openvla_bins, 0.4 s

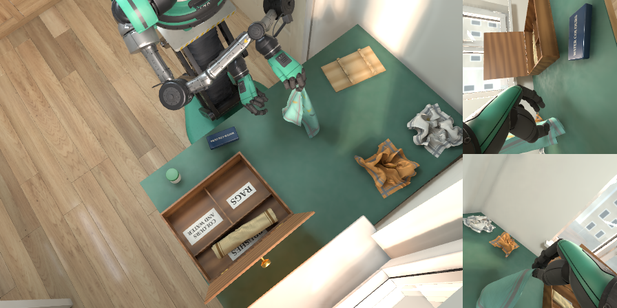R 214 -215 1227, 35 56 76, 57 52 -64, 0, tips 16 40 126, 24 51 125, 8 49 126, -10 43 56, -22 42 51. L 119 -181 1415, 78 32 53, 18 -93 31, 31, tips 15 -24 124, 24 -70 125, 6 -70 125, -10 -40 66, -21 -39 60. Base. Camera 2203, -12 -33 -93

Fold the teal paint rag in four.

126 122 134 128 128 128 0 128 128 128 128 128 128 128 128 128 128 128 128 128 128 128 126 127 135 127 126 123 82 128 128 128 128 128 128 128 128 128 128 128 128 128 128 128 128 128 128
